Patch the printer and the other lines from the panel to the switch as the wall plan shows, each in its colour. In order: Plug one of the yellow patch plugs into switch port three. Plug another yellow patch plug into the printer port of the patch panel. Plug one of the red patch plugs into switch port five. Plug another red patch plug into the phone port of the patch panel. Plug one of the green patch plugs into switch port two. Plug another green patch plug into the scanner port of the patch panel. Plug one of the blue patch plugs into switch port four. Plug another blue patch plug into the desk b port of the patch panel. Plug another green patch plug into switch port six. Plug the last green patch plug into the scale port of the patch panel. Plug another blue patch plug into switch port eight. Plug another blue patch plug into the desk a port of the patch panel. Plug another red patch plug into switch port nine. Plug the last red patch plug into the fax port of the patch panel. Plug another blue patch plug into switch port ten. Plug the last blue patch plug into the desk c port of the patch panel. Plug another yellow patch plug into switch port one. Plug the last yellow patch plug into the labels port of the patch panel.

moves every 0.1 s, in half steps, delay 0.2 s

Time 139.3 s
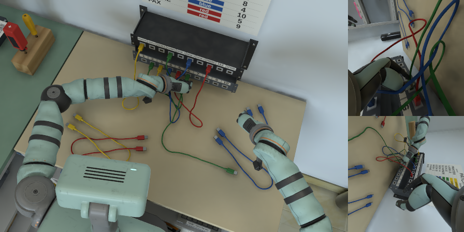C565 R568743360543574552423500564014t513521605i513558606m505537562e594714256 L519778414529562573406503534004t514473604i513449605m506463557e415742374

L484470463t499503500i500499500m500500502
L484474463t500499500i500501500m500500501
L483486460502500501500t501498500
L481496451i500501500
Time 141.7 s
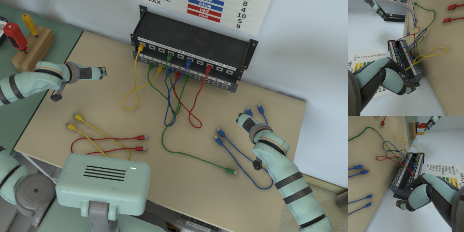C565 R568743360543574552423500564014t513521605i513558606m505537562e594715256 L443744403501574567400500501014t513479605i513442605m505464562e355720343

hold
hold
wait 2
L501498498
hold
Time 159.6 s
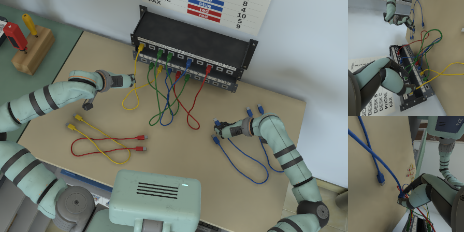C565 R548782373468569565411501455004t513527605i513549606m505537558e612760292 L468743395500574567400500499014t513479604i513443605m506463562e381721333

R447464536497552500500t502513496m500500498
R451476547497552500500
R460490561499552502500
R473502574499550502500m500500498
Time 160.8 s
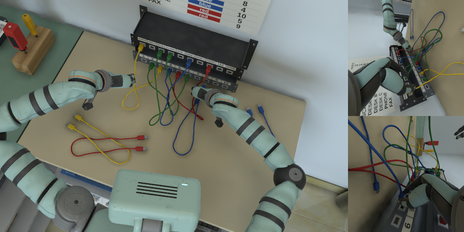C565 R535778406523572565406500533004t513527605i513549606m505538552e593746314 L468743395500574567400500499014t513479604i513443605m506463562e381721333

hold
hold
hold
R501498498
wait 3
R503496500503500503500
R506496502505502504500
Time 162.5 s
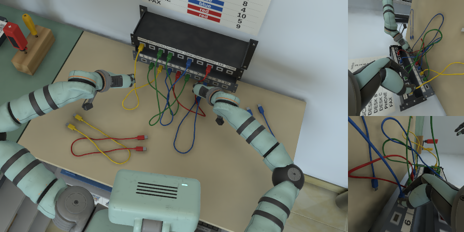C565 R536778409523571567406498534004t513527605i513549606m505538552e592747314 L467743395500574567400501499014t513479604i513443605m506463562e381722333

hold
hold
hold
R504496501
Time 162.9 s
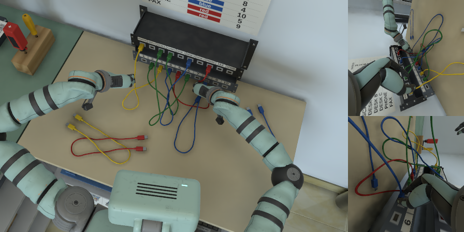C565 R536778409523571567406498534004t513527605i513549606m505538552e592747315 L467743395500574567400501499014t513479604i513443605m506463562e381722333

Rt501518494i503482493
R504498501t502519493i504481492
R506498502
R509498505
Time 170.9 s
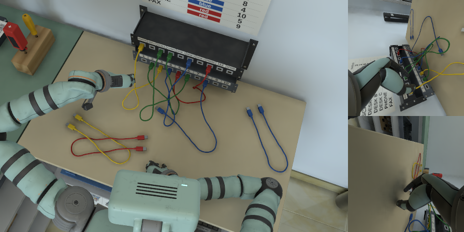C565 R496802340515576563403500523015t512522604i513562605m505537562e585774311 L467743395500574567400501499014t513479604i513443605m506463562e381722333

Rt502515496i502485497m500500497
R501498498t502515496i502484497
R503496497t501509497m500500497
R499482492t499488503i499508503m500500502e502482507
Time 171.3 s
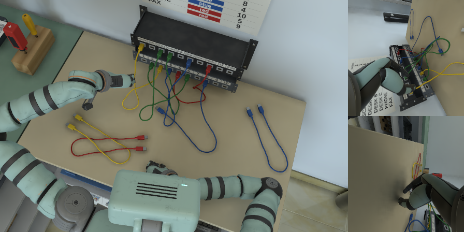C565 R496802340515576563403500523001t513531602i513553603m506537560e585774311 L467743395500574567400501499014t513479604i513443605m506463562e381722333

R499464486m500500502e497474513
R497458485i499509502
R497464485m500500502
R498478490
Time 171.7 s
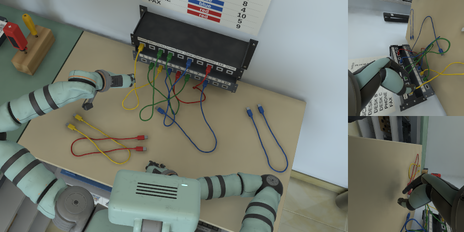C565 R496797339515576563403500524009t513525604i513556606m506536561e584771313 L467743395500574567400500499014t513479604i513443605m506463562e381721333

R501490496
hold
hold
R503478497497492500500
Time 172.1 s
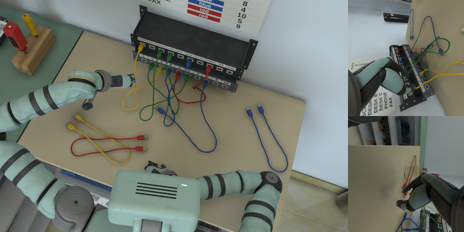C565 R495793338515576563403500524013t513521604i513557605m506536562e583768314 L467743395500574567400501499014t513479604i513443605m506463562e381722333

R507460498494484501500
R523450513489472501500
R539448535484458500500
R557454563484450500500
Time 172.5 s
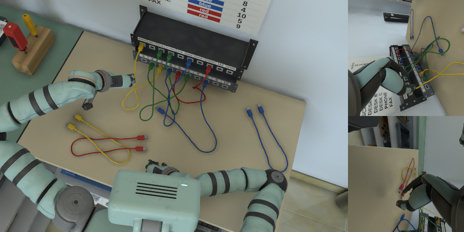C565 R496788338510579561401501515013t513521604i513557605m506536562e585764315 L467743395500574567400501499014t513479604i513443605m506463562e381721333

R569468586483448499500e551460467
R573488600483450499500e517494486
R571508600483450499500e487514510
R557530581486452499500
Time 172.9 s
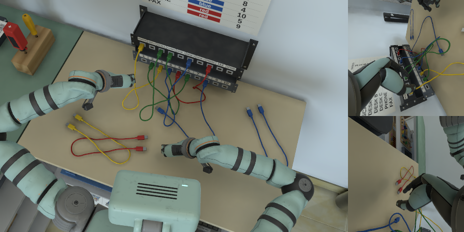C565 R509780353490586550403502477013t513521604i513557605m506536562e600750308 L468743395500574567400500499014t513479604i513443605m506463562e381721333

R541546557488460495500
R527548533494474495500
R514540514498486496500
R506522502500494497500
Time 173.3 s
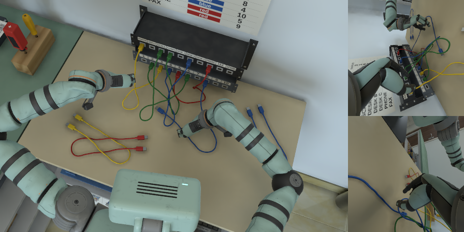C565 R520788370477591535415499447013t513521604i513557605m506536562e594755312 L468743396500574567400500499014t513479604i513443605m506463562e381722333

hold
R500500497
hold
hold
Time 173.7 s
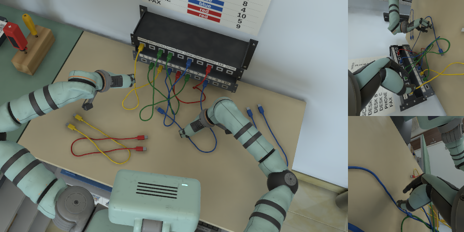C565 R521793371477591533418500443013t513521604i513557605m506536562e591757313 L467743395500574567400500499014t513479604i513443605m506463562e381721333

hold
R500510503
R498522506
R496526507
R496526507t500503500i499498500
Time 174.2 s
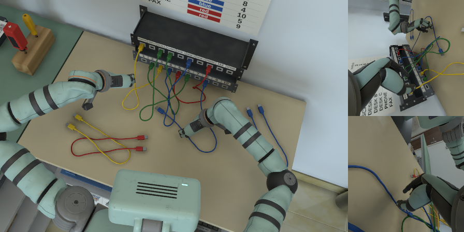C565 R520793371477591534418500443013t513521604i513557605m506536562e591758314 L467743395500574567400501499014t513479604i513443605m506463562e381721333

R497520503t500505500i500496500
R500514497t500505500
R501506496t500504500i500496500
Rt500504500i500496500
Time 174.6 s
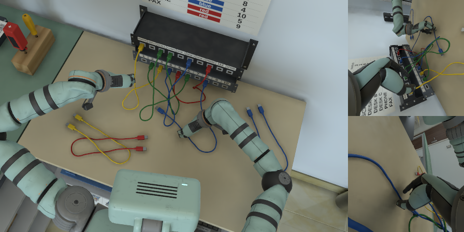C565 R520800373477591533418500443010t513523604i513556605m506536562e588761314 L467743395500574567400500499014t513479604i513443605m506463562e381722333

Rt500504500i500496500
Rt501504500i501495500
Rt501504500i501494500
R504500495500498500500t500504500i501494500
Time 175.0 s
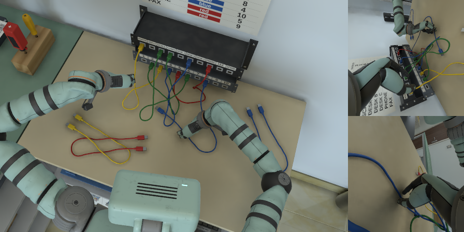C565 R519801373477591534418500443004t512528604i513553606m506536562e588762314 L467743395500574567400501499014t513479604i513443605m506463562e381721333

R510500485500492500500t500504500i501493500
R519500471501486498500t500504500i501492499
R526500456500480497500t500505500i501493499
R528500448498476499500t500505500i501493498
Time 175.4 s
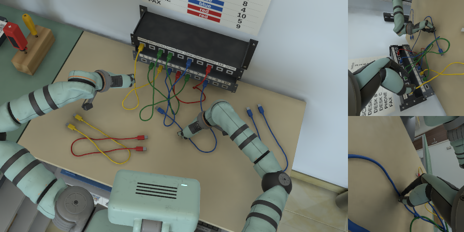C565 R520801372476591533419499441000t513532605i513548606m506536562e589762313 L467743395500574567400501499014t513479604i513443605m506463562e381722333

R529500446500474500500t500506499
R529500446500474500500t500506499i500497499
R529500446497474500500t501509497i502491497m500500499
R529500446497474500500t502515494i503485494m500500497
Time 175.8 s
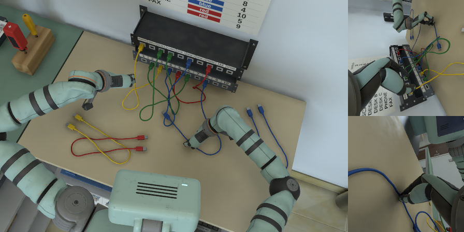C565 R525801363472591530428500430000t512534605i514544606m506536562e595763309 L468743395500574567400501499014t513479604i513443605m506463562e381722333

R529500446498474499500t502519492i503482492e524490481
R530500445498474499500m500500497
R530500445498474499500m500500497
R528500448498474499500
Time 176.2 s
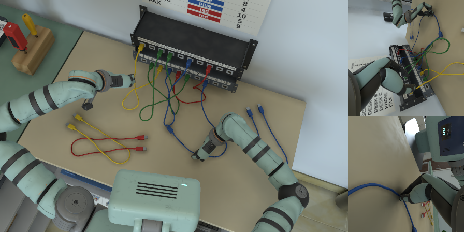C565 R530801352466591524443500418000t512536605i514542605m506536560e601762304 L467743395500574567400501499014t513479604i513443605m506463562e381721333

R524500455497478500500m500500497
R518500466497482500500t502518492
R509500479500490500500t501511495i501490495m499500500
Rt500496499i498507501m500500504
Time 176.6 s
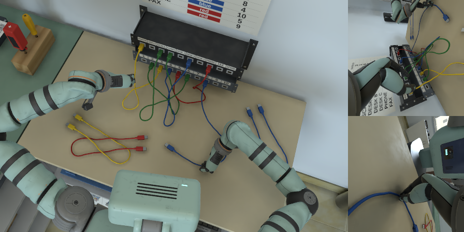C565 R537801339463591516461500408000t513535605i515542605m506537557e606760299 L467743395500574567400501499014t513479604i513443605m506463562e381721333

R503500497t500486500i498513500m500500505
Rt500485500i498516500m500500505
Rt501485500i499517500m500500502
Rt501488499i499513499m500500502
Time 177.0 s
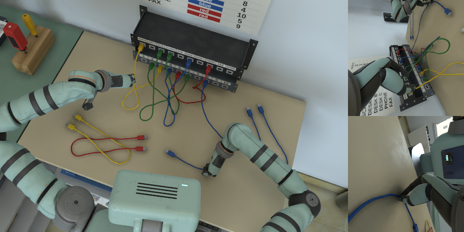C565 R538801337462591514465500406000t512533604i514545605m505536559e607760298 L468743395500574567400500499014t513479604i513443605m506463562e381721333

Ri500508499
R501496498t502494500i500504500
R507480495i500497501
R511466493t501499501i500495501
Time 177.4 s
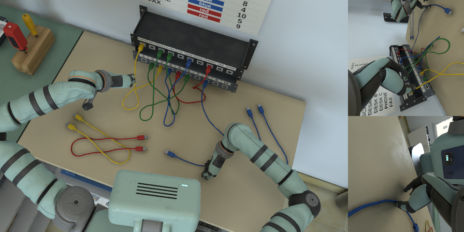C565 R538801337462591514465500406018t512518603i512562604m505536562e607760298 L468743395500574567400500499014t513479604i513443605m506463562e381721333

R512460492t500504501i500495501
R512462492t499505500i500497500
R507476495t499505500i500498500
hold
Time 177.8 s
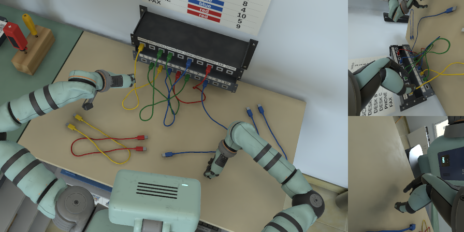C565 R540795336462591515465500406020t513516604i513559605m505536562e609756297 L468743395500574567400500499014t513479604i513443605m506463562e381721333

hold
hold
R505482494500508500500 L504500485500490500500
R509464489500520503500 L509504474502478501500
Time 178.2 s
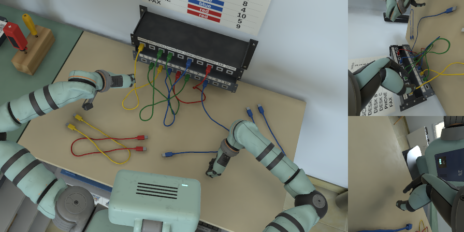C565 R541793336462591514465500406014t513521604i513558605m505536562e609754297 L468743395500574567400500499014t513479604i513443605m506463562e381721333

R516448487503534505500 L518508460502466501500
R526436488505544507500 L528514453502456501500
R536434494506552508500 L538520451503450503500
R546438501506556508500 L546526450502446501500
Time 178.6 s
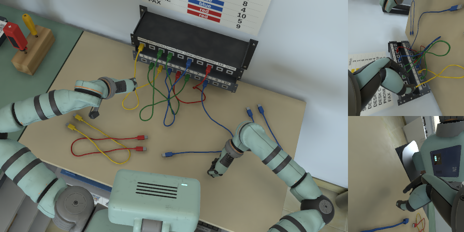C565 R542788335463591519455500411014t513521604i513558605m505536562e614751292 L468745392492574567401500488014t513479604i513443605m506463562e383721335

R553440508506556508500 L553532448502444501500
R557440513506556508500e526458425 L559536445503444503500
R560440516508556506500 L563538443505446504500
R564442517510556503500 L564542444503446505500
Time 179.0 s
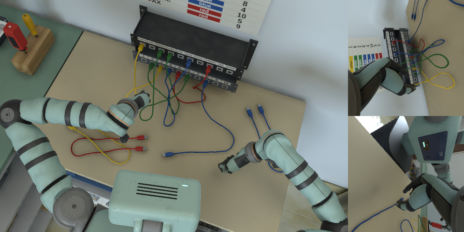C565 R553772336472587540420501441014t513521604i513558605m505536562e622744275 L478752380463573557416500446014t513479604i513442605m506463562e401720351

R564444519510558503500 L563548446502444504500
R565446522509558502500 L562550447503444503500
R563450524510556500500 L558554452503444503500
R558454524511556499500 L553558458502446501500
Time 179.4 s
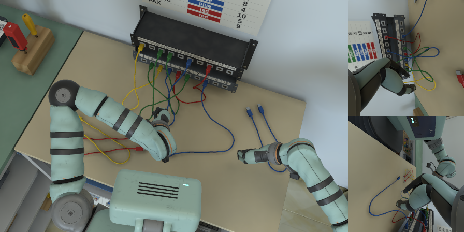C565 R568759341490583554402500481014t513521604i513558605m505536562e625734259 L491762367440570539445499417014t513479604i513442605m506463562e439706357

R552458525511558496500 L549560463500446500500
R545462524511558496500 L542564468499448502500
R539468522509554495500 L534568474499454502500e580554478
R536472519508550496500 L525568479498462499500
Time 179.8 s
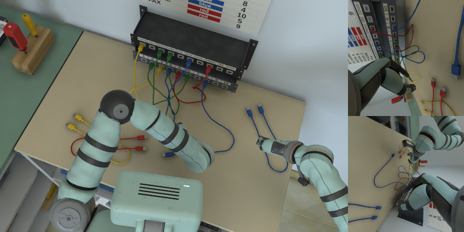C565 R583749346516579559403500525014t513521604i513558605m505536562e624726251 L503775357427568511485501401014t513479604i513442605m506463562e473701346

R526478516508540496500 L514558486498474499500
R514484509505528497500 L508540491500486500500
R503492503503514497500 L502520494
L498504499500500497500
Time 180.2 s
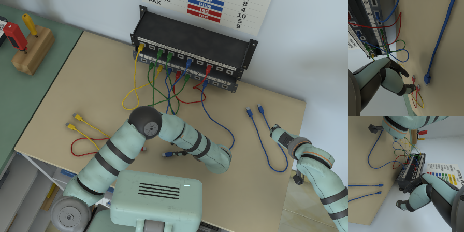C565 R592744351538575553419500559014t513521604i513558605m505536562e624724250 L510790352426567488515500401014t513479604i513442605m506463562e488713341

hold
R497496500
L497498497
hold
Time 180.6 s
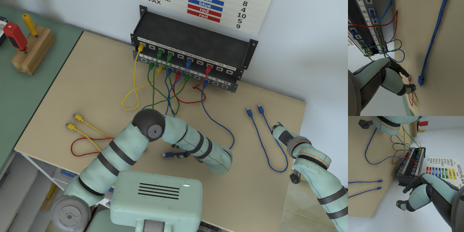C565 R593743351543574552423500564014t513521604i513558605m505536562e624724251 L511793352427567487518500402014t513479604i513442605m506463562e489715341

R494496498
hold
hold
R496498499
